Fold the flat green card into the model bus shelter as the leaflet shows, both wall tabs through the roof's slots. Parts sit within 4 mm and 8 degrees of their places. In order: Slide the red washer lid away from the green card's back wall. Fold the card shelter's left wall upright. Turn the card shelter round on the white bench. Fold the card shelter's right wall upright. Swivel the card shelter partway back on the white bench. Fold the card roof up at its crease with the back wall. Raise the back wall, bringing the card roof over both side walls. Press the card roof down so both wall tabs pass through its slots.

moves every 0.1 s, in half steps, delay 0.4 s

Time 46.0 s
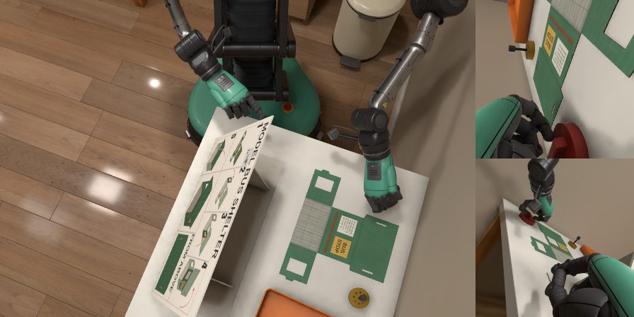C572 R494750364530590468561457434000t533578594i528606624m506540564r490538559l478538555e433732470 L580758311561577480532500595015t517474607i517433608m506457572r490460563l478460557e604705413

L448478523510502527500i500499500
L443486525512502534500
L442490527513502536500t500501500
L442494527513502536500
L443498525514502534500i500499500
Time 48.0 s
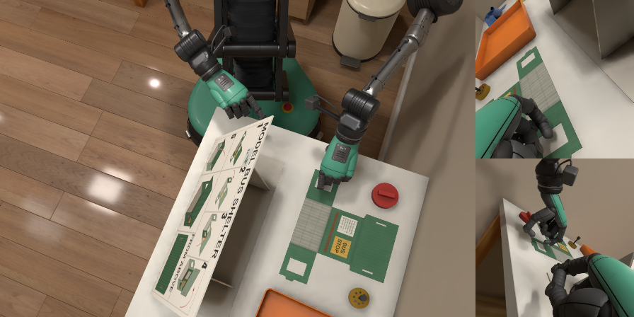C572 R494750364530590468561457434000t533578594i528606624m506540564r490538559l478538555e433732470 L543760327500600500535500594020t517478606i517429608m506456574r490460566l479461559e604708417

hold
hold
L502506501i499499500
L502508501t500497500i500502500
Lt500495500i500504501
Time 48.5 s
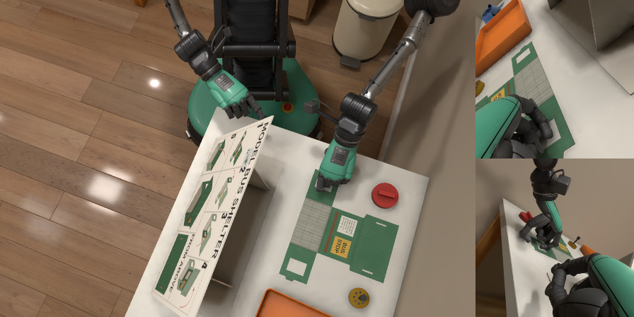C572 R494750364530590468561457434000t533578594i528606624m506540564r490538559l478538555e433732470 L543764327499600500535501594020t517478606i517429607m506456574r490460566l479461559e603710417

hold
Li500504501
Li501504501
Lt501498501i501504501
Lt501497501i501504501
Lt501496500i500504500
Li500504500
Lt500496500i500504500
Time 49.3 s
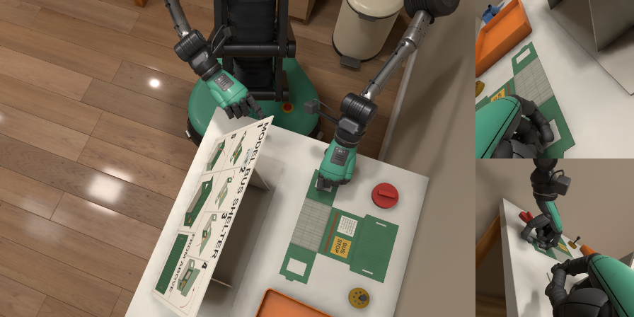C572 R494750364530590468561457434000t533578594i528606624m506540564r490538559l478538555e433732470 L543764326499600500535501594013t517473606i518434607m506456574r490460566l479461559e602710417

Lt500500499i500501500
Lt501496498i501504498m500500498r500499498l500500498
Lt501492497i501507497m500500497r500500497
Lt501491497i501508497m500500497l501500497
Lm500500497r500500497
R501500498 L502502501m500500497r500500497l501500498
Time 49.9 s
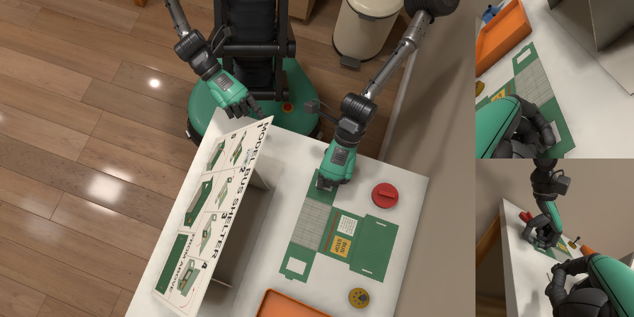C572 R494750364530590468561456434000t533578594i528606624m506540564r490538559l478538555e433732470 L543764327499600500535501594008t517471606i518439607m507456574r490460566l479461559e603710417

L502498501i502509496m500500497r500500497l500500498
L508498503501504498500e511488499
Re492498499 L513498506500508500500m500500497r500500497l500500498
Re459498484 L509498505
Re426494469 Lm500500497r499499498l500499498
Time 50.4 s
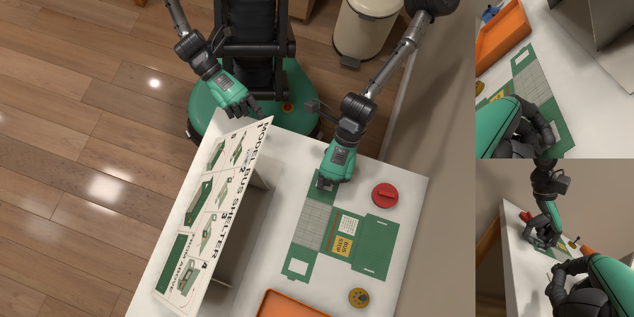C572 R494750364530590468561457434000t533578594i528606624m506540564r490538559l478538555e433732470 L543764327499600500536500593007t518469607i518438608m507456569r491460561l480461556e603710417

R498500499e415490459
R497498497498502499500e416484455
Re421482452 L500500500m500499499r500499499l500499499
Re429478449
Re437474449
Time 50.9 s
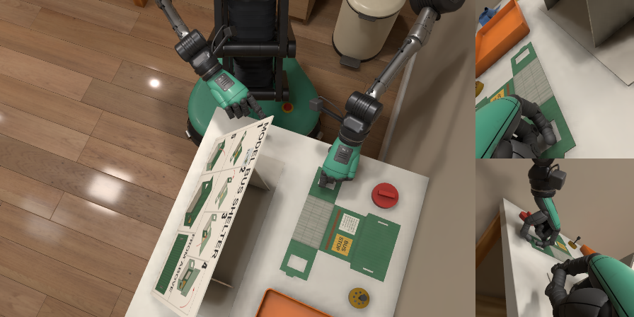C572 R494750364530590468561457434000t533578594i528606624m506540564r490538559l478538555e425731467 L545764328500600500539500592007t518469607i519439608m507456564r490460558l479460553e605707418

Re443470449 Lm500499499r500499499l500499499
Re448468449
Re452468448
Re458466448 Lt500492495r499498499
R501498498e464466450
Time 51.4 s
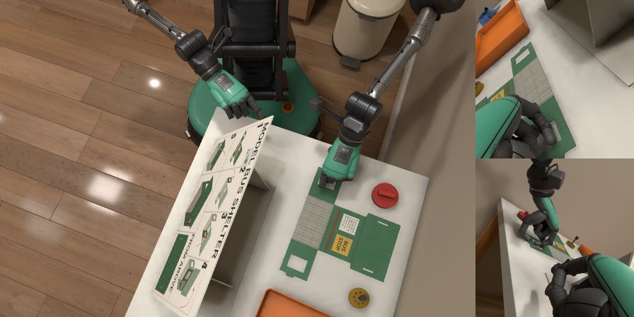C572 R494750364529590468561456434000t533578594i528606624m506540564r490538559l478538555e405726454 L545763327500600500539500592008t518469607i519439608m507455563r490459557l478459552e605707418

Re468464451
Re470464452
R498498499e474464453
Re477464454
Re483462456
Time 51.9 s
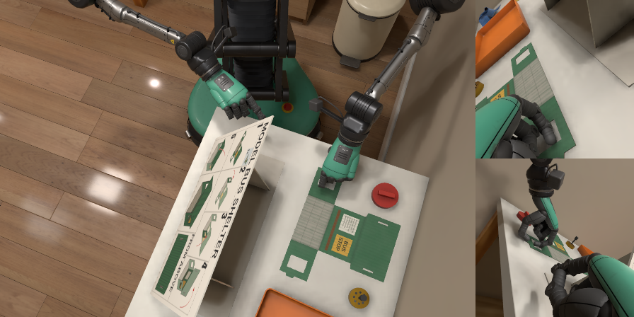C572 R494750364529590468561456434000t533578594i528606624m506540564r490538559l478538555e393717440 L545764328500600500539500592008t518469607i519438608m507455562r490457556l478458551e605707418

R505498497e489468456 L502498501500502500500
R530498487502510501500e524506453 L518500508500510500500
R558496471503522503500e563548452 L537502517500522500500
R568494455503524503500e582556452 L550500521500530500500
R562498443503520503500 L556500521502534501500
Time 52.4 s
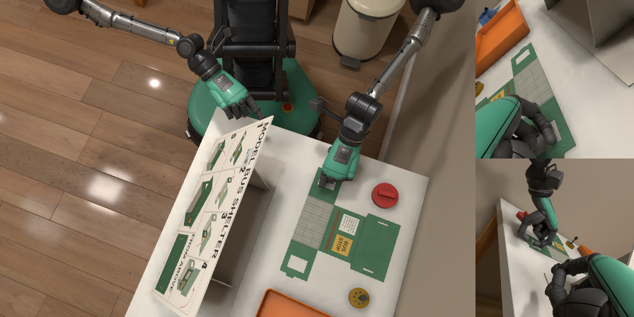C572 R494750364529590468561457433000t533578594i528606624m506540564r490538559l478538555e386707427 L544763327500600500539500592008t518469607i519438608m507455562r489457556l478458551e605707418

R552502433504518501500 L555500519502534501500
R545504429502518501500 L554500516500534500500
R541504427500516500500 L548500514500534500500
R541504427502514501500e570506460 L544500513500530500500
R540506425501516503500e570500460 L535500510500524500500
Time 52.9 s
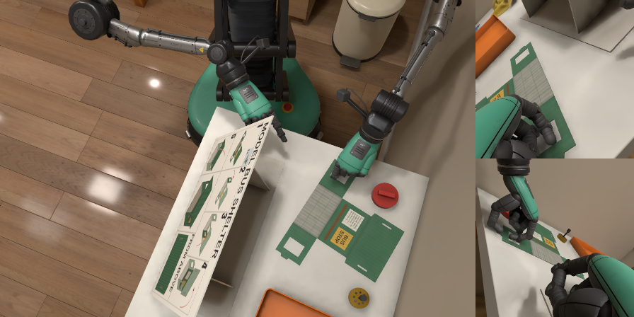C572 R508750353522592467549460423000t533578594i528606624m506540564r490538559l478538555e401715414 L556764332500600500560500580008t518469607i519438608m507455562r489457556l478458551e612699421

R539510429499516502500e572500467 L525500506500520500500
R531532445500512500500 L514500503
R519550462500508500500
R508540482
hold
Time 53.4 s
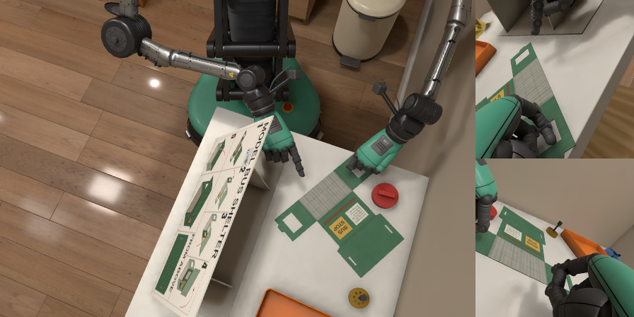C572 R520752333515593466538462415000t533578594i528606624m506540564r490538559l478538555e421719403 L568764335500600500579500562008t518469607i519438608m507455562r489457556l478458551e616693424

R500502500
hold
hold
R502512494500498500500
R506526489
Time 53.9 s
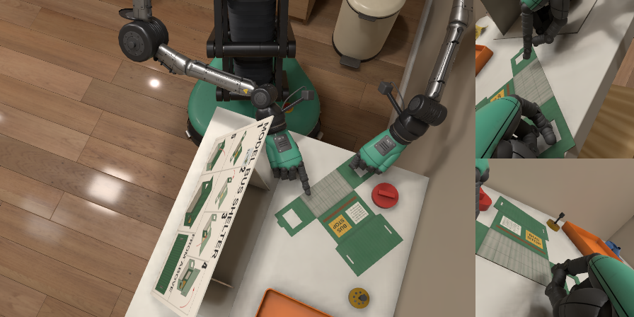C572 R523760326513593465533463413000t533578594i528606624m506540564r490538559l478538555e432720401 L569764335500600500580500559008t518469607i519438608m507455562r489457556l478458551e616693424

R507526492
R503522497
R500518500
R497516501
R497514501i500503498
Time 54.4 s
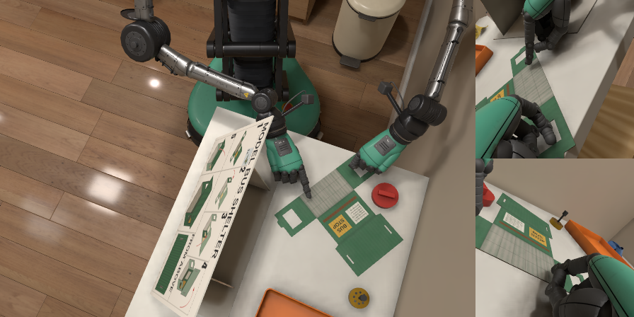C572 R524763324514593465534463414000t533578594i528606624m506540564r490538559l478538555e433720401 L569764335500600500580500559008t518469607i519438608m507455562r489457556l478458551e616693424

Ri500502498 L500500500
Ri501502497 Lt499493496i501509495
R498510499504500501500
Ri500498498
R498504499i500498498 L500498500503502499500
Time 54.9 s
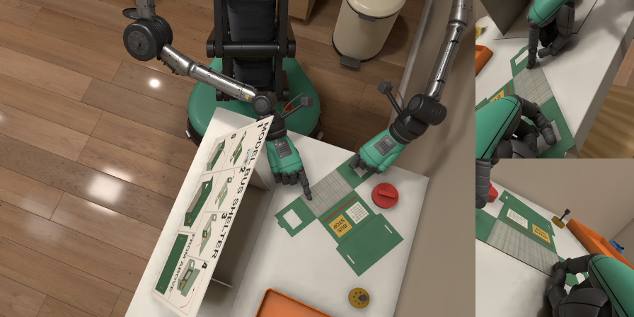C572 R525766324515592464534461414000t533578594i528610623m506540564r490538559l478538555e434721403 L569764336500600500580500559008t518469607i519438608m507455562r489457556l478458551e616693424

Ri500495500 L498492499510502491500
R498506499i500497501 L497484497515500480500
Rt499499501 L496480494520500473500
Rt499499502i500498502 L494480494522500474500
L494478494522500474500
